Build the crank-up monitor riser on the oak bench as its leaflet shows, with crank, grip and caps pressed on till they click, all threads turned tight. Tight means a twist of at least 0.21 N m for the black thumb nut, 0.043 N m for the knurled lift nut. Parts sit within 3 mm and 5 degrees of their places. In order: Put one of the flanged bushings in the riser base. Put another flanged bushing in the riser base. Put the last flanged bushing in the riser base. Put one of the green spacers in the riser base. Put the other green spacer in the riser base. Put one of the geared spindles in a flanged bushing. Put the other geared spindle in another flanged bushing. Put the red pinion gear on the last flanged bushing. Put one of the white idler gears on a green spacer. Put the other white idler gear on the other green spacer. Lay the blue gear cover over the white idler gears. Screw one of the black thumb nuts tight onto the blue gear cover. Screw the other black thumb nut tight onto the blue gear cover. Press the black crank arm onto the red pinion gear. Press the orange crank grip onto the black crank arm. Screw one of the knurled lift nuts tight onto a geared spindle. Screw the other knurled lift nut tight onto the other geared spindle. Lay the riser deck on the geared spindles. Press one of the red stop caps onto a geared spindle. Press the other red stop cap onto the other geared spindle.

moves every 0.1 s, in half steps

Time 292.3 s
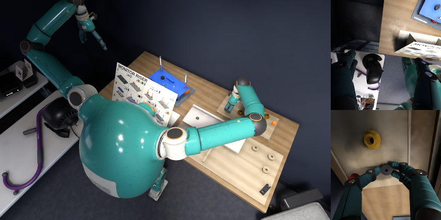C558 R592751407500600500430500429020t500481645i512518646m488519646e580672335 L398664463500600500586500449126t500575645i512426647m488426647e342641427

Rm500493498
Ri500493498m500493498
hold
hold
hold
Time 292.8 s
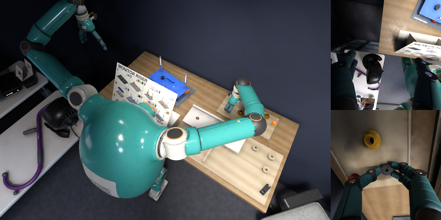C558 R593751407500600500430500429017t500483644i512517646m488517646e580672335 L398664463500600500586500449126t500575645i512426647m488426647e342641427

R500488500
R497472503500496500500
R489454511500486500500e497474506
R476442521500472500500
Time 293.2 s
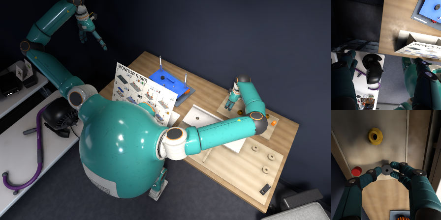C558 R591744408500600500435500424017t500483644i512517646m488517646e580669336 L398664463500600500586500449126t500575645i512426647m488426647e342641427

R464428532500458500500
R454422539499448499500
R451418542499444499500
R451424542500444500500
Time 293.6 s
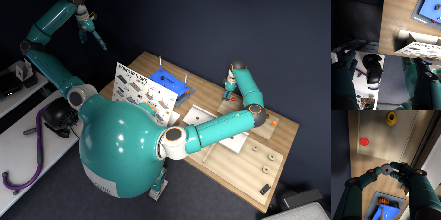C558 R581727416500600500469500405017t500483644i512517646m488516645e578663341 L398664463500600500586500449126t500575645i512426647m488426647e342640427

R451428542501444501500
R450430540500442500500
R450432540500442500500
R450438540500444500500
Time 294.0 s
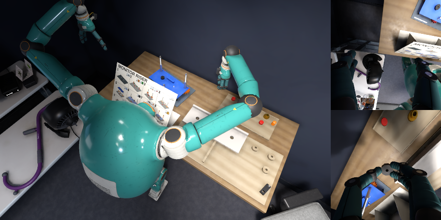C558 R570712425500600500511500401016t500483644i512517646m488516645e574658349 L398664463500600500586500449126t500575645i512426647m488426647e342640427

R450442540500444500500
R450442537500444500500
R450444537501442499500
R450450537501442499500
